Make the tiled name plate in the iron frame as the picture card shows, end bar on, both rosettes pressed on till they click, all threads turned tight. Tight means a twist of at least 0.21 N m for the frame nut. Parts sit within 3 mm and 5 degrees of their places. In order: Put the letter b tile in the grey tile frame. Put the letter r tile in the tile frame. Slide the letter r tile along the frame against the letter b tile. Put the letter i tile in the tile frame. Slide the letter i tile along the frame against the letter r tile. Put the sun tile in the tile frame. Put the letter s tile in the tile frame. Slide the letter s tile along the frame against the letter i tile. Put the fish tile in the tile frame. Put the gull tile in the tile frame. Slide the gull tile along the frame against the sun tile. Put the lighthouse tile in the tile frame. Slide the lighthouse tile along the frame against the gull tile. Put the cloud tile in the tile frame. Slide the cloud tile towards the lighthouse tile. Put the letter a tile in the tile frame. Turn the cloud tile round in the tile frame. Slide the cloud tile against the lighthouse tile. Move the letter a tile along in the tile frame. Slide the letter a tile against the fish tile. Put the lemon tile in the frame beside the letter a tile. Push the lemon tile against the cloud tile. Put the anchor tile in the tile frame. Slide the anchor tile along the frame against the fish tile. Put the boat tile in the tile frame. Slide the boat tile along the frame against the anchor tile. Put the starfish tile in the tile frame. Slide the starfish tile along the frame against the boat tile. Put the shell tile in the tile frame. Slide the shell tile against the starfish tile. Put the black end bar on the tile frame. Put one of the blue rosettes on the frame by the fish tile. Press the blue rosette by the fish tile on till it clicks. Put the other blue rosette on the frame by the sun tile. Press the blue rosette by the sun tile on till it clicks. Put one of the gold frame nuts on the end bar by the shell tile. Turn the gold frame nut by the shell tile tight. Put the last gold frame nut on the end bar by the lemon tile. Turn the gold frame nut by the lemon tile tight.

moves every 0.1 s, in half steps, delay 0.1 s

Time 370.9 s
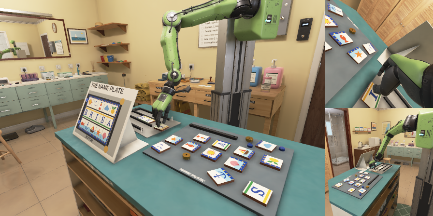C519 R497581428489599511444503417017t515525623i516569624m506545563r489543556e514470479

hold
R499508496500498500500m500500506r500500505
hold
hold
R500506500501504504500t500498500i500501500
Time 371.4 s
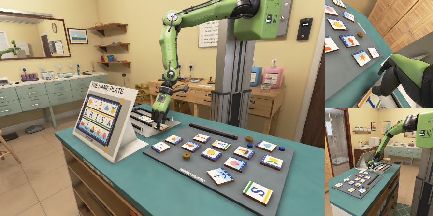C519 R497581423488599511459506409024t515520624i515574625m506543574r490540566e515470478

R502506508500512508500t500490500i500510500
R506506529500524515500t500488500i500511500
R508504552501532518500
R511500574500538523500
R511498582500538523500
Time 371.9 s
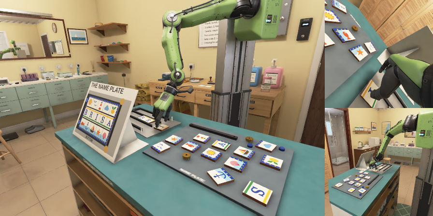C519 R498580431480597514444501417041t515509624i515585625m506543575r490541566e514470480

R508496566499530517500
R504496543499518513500
R502500522
R501506510501502504500
hold
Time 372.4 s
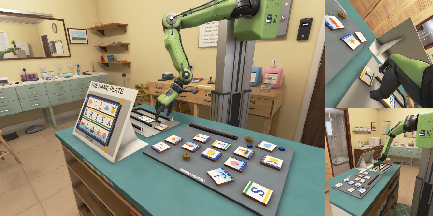C519 R499578443472594519429493430042t515508624i515585625m506543575r490541566e514471485

hold
R501506504
hold
hold
hold
R497514497498498494500
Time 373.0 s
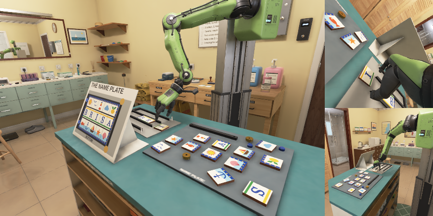C519 R499578443472594519429493430042t515508624i515585625m506543575r490541566e514472485

R495522489497496488500
R490530478495494483500
R488534472492492479500
R489530476493494483500
R494524485495496489500
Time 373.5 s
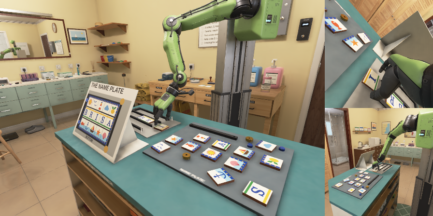C519 R497584438483598514432499427042t515508624i515585625m506543575r490541566e515474486

R498522492
R499524496499498498500
R501524498
R499520496
R499512496
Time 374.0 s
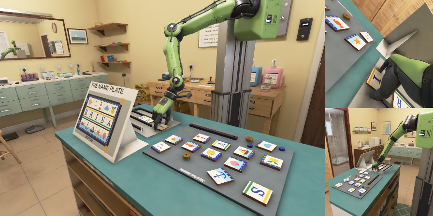C519 R497588437487598513433500426042t515508624i515585625m506543575r490541566e517481491

R500510500499500498500t501501500
hold
Ri501501501
Ri502502501
Rt502502501
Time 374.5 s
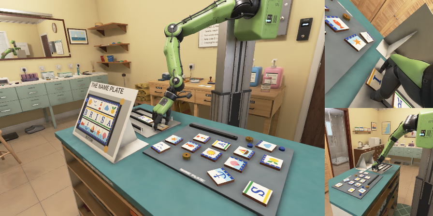C519 R497588437486598512433500426042t514507624i514584625m506543575r490541566e518481491

Rt501505500i501496500
Rt501512500i501495500
Rt501511500i501490500
Rt501511500i501495500
Rt501504500i501495500
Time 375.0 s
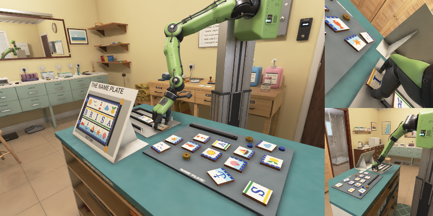C519 R497588437487598512433500426035t514513625i514582625m506543575r490541566e517481491

Rt501498500i501499500
R498512501t501502500i501495500m500500499r500500499
Rt502507499i502490499m500500497r500500497
hold
Rt502509499i502490499m500500497r500500497
Ri501490500m500500497r500500497
Rm500500497
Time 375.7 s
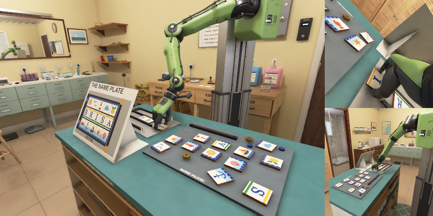C519 R497588437487598512433500426033t514514624i515580625m506543572r490541563e517481491

Rm500500497r500500497
R501510502
R499498504500502500500t501509499m500500497r500501497
R497484503501502502500
R500470500502500501500t500510499m500500497r500501498
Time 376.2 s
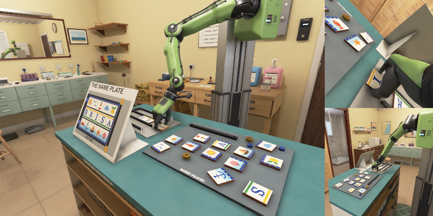C519 R497588437486598512433500426033t515514624i514579626m507544567r490541559e517481490

R504466493502496501500
R505478474504482499500i501491499m500501498r500501498
R501494452508468498500
R494502435509452495500
R491502432509440493500
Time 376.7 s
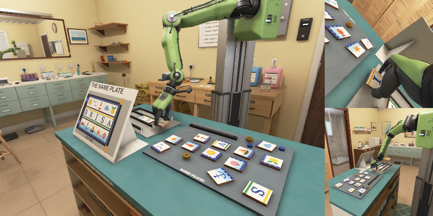C519 R497581432485598513442502419033t515514624i515579626m507544564r490542556e514470481

R493504446508436491500
R498504463508434491500
R498506484506434492500
R496506501502434493500
R495508520500436492500
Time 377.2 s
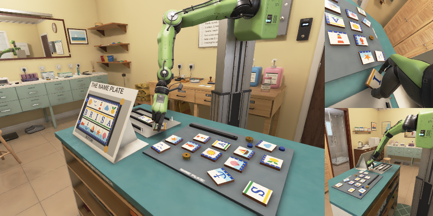C519 R496580421484598512495511401033t515514624i515579626m507545564r490543556e515470477

R495508535497436490500
R498506551495438489500
R500504560491440490500
R503498562487442491500
R505492553485448490500
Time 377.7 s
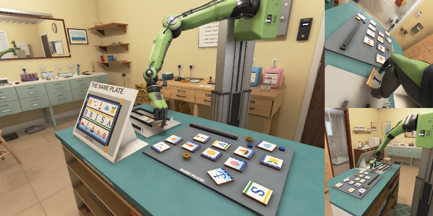C519 R495580431488599500549506413033t514514624i515579626m507545564r490543556e515474483

R504490536486460494500
R502492520490474494500
R500498508495488497500
hold
hold
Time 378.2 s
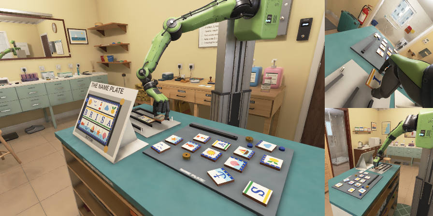C519 R497577440495599487574495432033t514514624i515579626m507545564r490543556e516476486

hold
hold
R496524495502510506500
R495540491501518510500
R498546492499518513500
R499542496497514511500
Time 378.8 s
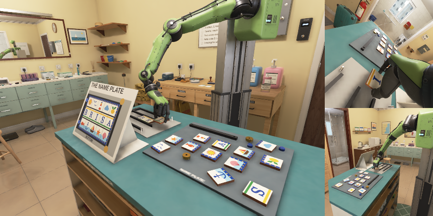C519 R496581439490599488568498427033t514514624i515579626m507545564r490543556e516477487

R498540501495508512500
R499538498491502511500
R499530498492500509500
R498522499495500505500
R497514497
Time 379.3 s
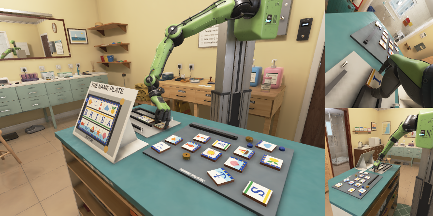C519 R496588439481597483565500424033t514514624i515579626m507545564r490543556e518483492

hold
hold
hold
Rt501509500m500501499r500501500
Rt501507500i501493499
Rt500502500i500498500m500499500r499500500
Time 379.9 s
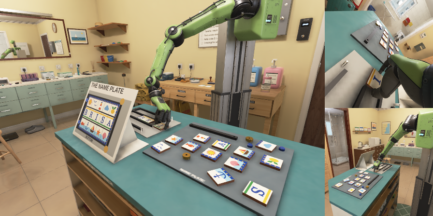C519 R496588439480596483565500424033t515514624i515579626m506545563r490543556e519484492

Rt500500499i500501500m500499501r500499500
Rt500498499i500502500
Rt500497500i500503500
Rt500496500i500504500
Ri500504500m500499505r500499504
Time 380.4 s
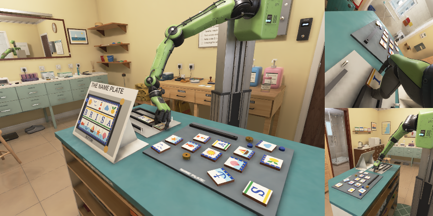C519 R496588439480596483565500424036t515512624i515582626m506544564r490542556e519484492

Rt500498500i500503500m500499507r500499505
Rm500499507r500499505
Rm500500505r500499506
R497508497501500502500m500500504r500499505
R498506499508500506500r500499504
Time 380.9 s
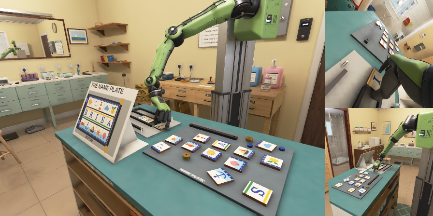C519 R496588439480596483565500424041t515508624i515586626m506543572r490541562e519484492

R499502498515500510500r500500502
R499500498518500513500
R498502501516498514500
R491504507513498511500
R487504512508500506500
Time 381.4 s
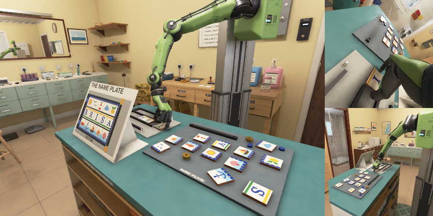C519 R496587440471596494564514425041t515508624i515586626m506543574r490540566e516477489

R483506513505500503500
R484508511
R489508505
hold
hold
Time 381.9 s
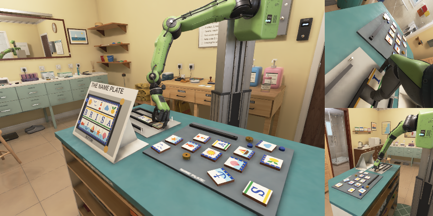C519 R493586443468595497564519426042t515508624i515586626m506543574r490540566e515475488

hold
hold
R488510508
R477510521
R461508538
R452508549
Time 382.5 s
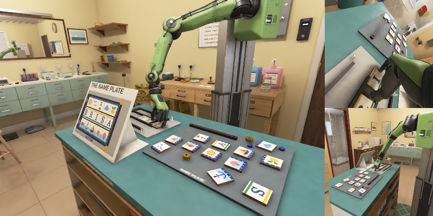C519 R491586445468595497564519426042t515508624i515587626m506543574r490540566e515475489

R447508557499502502500
R449508554497502505500
R458506543
R471502529498500501500i500498500
R480484512502496493500
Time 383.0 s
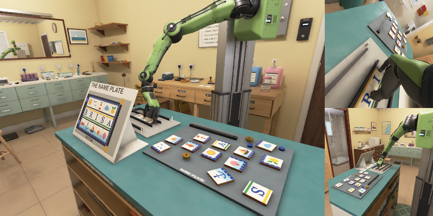C519 R480586458467594496563519425042t515508624i515587626m506543574r490540566e517479495

R488468501507494488500
R496468487506496486500
R503480474505500488500i500501500
R513496442499510490500
R524508408496520493500
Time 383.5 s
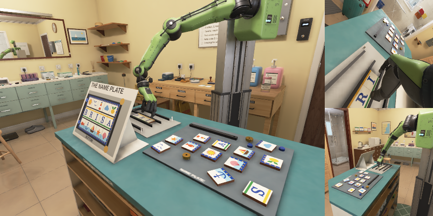C519 R479579458475597499567516427041t515508624i515585626m506543574r490540566e515475491

R535512380491528492500
R543510367489534491500
R549506364488540487500
R554502366487546485500
R553500373485554483500
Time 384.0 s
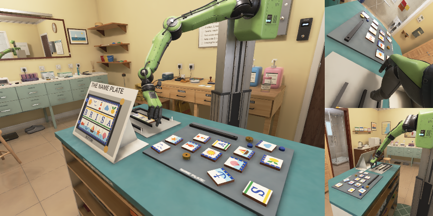C519 R489579429483599497547506412041t514508624i515586626m506543574r490540566e516476483

R552500383484558482500
R542500401484562480500
R532500416484564480500
R520502430484564482500
R512502440485562483500
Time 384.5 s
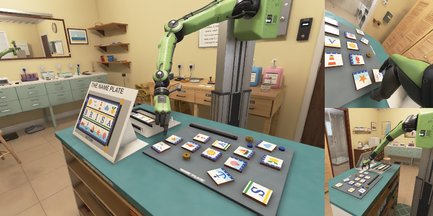C519 R502577402497599490495490401042t514508624i515586626m506543574r490540566e518480478

R505502451485564483500
R499502461485564483500
R495504468485564485500
R493504475485564485500
R493504483485564485500
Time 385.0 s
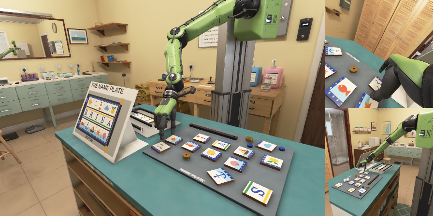C519 R503577391502597477441483421042t514508624i515586626m506543574r490540566e522490478

R493506490484564486500
R495508497486564487500
R497508503486564487500
R503510510487564489500
R506512515487564489500
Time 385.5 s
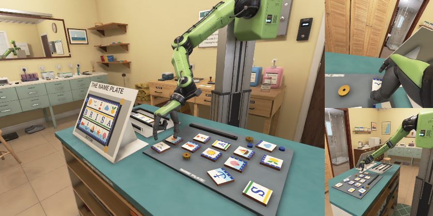C519 R502577388497593464406485469042t514508624i515586626m506543574r490540566e528499477

R511514518487564491500
R514512521488566493500
R522512525490566494500
R529512527490566494500
R540510530493568496500
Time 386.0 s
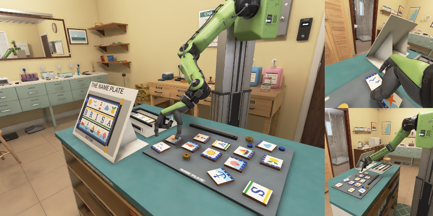C519 R503578393481589459404493528042t514508624i515586626m506543574r490540566e536508473

R544508531493564498500
R538506523496546499500
R526504511500528500500
R518504505500518500500
R519506507500516500500
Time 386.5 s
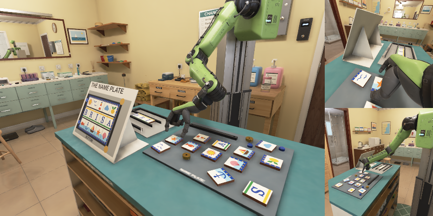C519 R511578400466588467427497568042t514508624i515586626m506543574r490540566e544515468

R524504510500520500500
R532500512501526502500
R534500511501526502500
R530500510501524502500
R518502505
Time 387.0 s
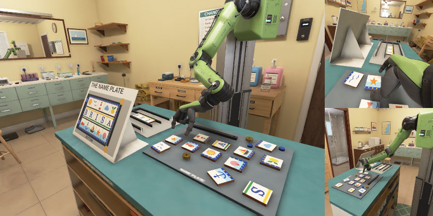C519 R517578403460588474442497581042t514508624i515586626m506543574r490540566e549518465

hold
hold
hold
hold
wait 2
R503504495
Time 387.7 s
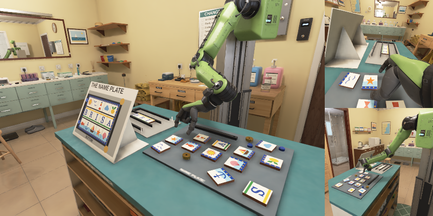C519 R519577405458587476447497584042t514508624i515586626m506543574r490540566e550518464

R504502493500502500500
hold
R505504495500500500500
hold
hold
hold
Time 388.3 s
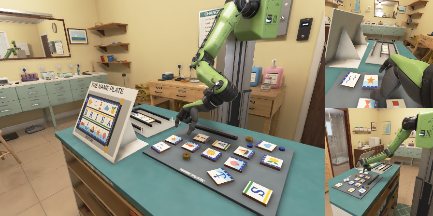C519 R520577404458588477447497585042t514508624i515586626m506543574r490540566e551518463

B500500506
B500500518
B500500533
B500500547
R505504495 B500500560
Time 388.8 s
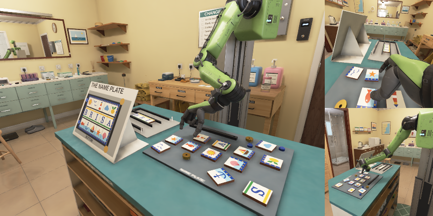C519 R526577397459588474442497581042t514508624i515586626m506543574r490540566e553518460

R505504495 B500500569
B500500575
B500500577
B500500576
R504504498 B500500572
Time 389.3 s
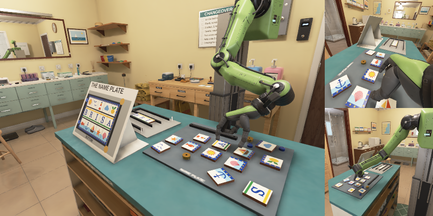C519 R561577374467588465423497564042t514508624i515586626m506543574r490540566e570518442

B500500565
B500500555
B500500543
R502506498 B500500528
B500500513
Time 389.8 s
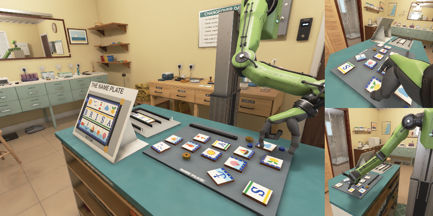C519 R591577363475588459412497547042t514508624i515586626m506543574r490540566e587518430

R500506500 B496500502
B491500498
B490500498
B494500495
B499500483
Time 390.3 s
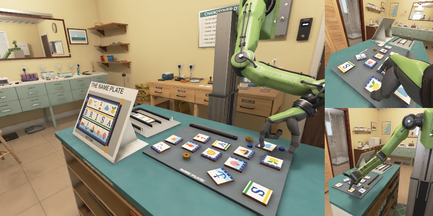C519 R589577365475588458411497546042t514508624i515586626m506543574r490540566e587518431

B500500465
R505508495 B500500448
R498506500 B500500438
B500500436
B500500443
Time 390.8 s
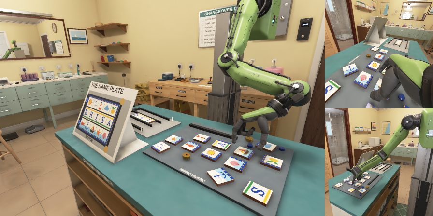C519 R566577373469588463420497560042t514508624i515586626m506543574r490540566e575518438

B500500457
B500500476
R506504496
R506504496
hold
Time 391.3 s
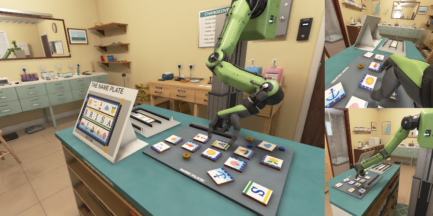C519 R551577380465588466427497568042t514508624i515586626m506543574r490540566e565518446

hold
hold
hold
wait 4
R486518486498500500500
R468532476496502498500
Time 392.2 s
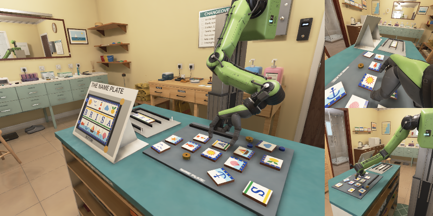C519 R551577380466588466426497568042t514508624i515586626m506543574r490540566e566518446

R460540472496502498500
R464540476496502498500
R478536486500502496500
R494532494504500496500
R502526496
